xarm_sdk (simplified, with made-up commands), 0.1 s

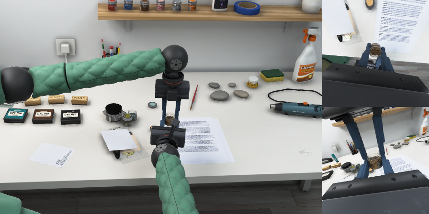R 969 -89 887, 83 56 0, 56 -83 0, 34. L 968 -89 917, 0 0 -100, 62 -79 0, 32. Camera -75 -838 1754, 67 51 -54, 63 -78 5
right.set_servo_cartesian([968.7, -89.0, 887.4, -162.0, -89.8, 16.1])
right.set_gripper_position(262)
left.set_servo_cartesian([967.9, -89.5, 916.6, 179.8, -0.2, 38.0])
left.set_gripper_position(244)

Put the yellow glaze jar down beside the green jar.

right.set_servo_cartesian([968.9, -88.9, 887.6, -158.5, -89.8, 12.6])
right.set_gripper_position(494)
left.set_servo_cartesian([967.8, -89.3, 916.8, 179.9, -0.2, 38.0])
left.set_gripper_position(168)
